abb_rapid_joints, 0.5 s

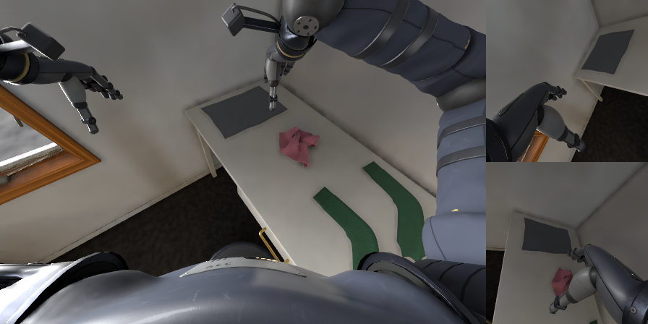R joints 98 31 -73 114 -112 101 -103, 508 -72 1182, -1 0 -100, 100 0 -1, 96, tips 15 -12 123, 21 106 124, 4 106 125, -13 107 122, -28 104 102. L joints 0 108 21 129 91 -68 48, 434 323 1183, -1 0 -100, -100 0 1, 96, tips 15 12 123, 21 -106 124, 4 -106 125, -13 -107 122, -28 -104 102. Torso joints 739. Base. Head 0 57. Camera 125 0 1436, 54 0 -84, 0 -100 0
T_ROB_R: MoveAbsJ [98.1,31.4,-72.8,113.8,-112.0,100.6,-103.4], vmax, fine, tool0;
T_ROB_R: g_MoveTo 96.0;
T_ROB_R: Set_thumb [14.9,-12.0,123.1];
T_ROB_R: Set_index [21.1,105.6,124.2];
T_ROB_R: Set_middle [3.9,106.3,125.3];
T_ROB_R: Set_ring [-12.5,106.7,121.6];
T_ROB_R: Set_little [-28.2,104.4,102.2];
T_ROB_L: MoveAbsJ [0.1,108.1,21.0,128.9,90.8,-67.7,47.7], vmax, fine, tool0;
T_ROB_L: g_MoveTo 96.0;
T_ROB_L: Set_thumb [15.0,12.0,123.1];
T_ROB_L: Set_index [21.1,-105.7,124.2];
T_ROB_L: Set_middle [4.0,-106.2,125.3];
T_ROB_L: Set_ring [-12.6,-106.9,121.5];
T_ROB_L: Set_little [-28.1,-104.4,102.2];
Set_torso [738.8];
Set_base [0.0,0.0,0.0];
Set_head [0.0,57.0];

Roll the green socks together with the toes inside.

T_ROB_R: MoveAbsJ [97.9,31.6,-72.8,113.6,-112.2,100.3,-103.7], vmax, fine, tool0;
T_ROB_L: MoveAbsJ [-0.5,108.6,21.1,128.9,90.7,-67.2,48.0], vmax, fine, tool0;
Set_base [6.1,0.0,-2.6];
